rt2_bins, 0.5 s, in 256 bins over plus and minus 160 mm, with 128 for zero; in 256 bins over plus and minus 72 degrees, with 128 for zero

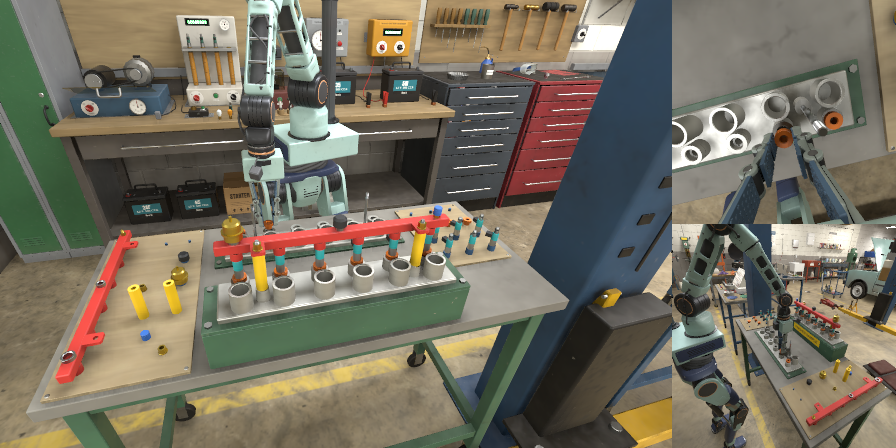R 339 -274 81, 0 0 -100, -25 -97 0, 24. Base. Camera 1110 -516 567, -73 43 -54, 49 87 3

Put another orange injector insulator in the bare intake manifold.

0 129 128 121 128 128 128 220 128 128 128
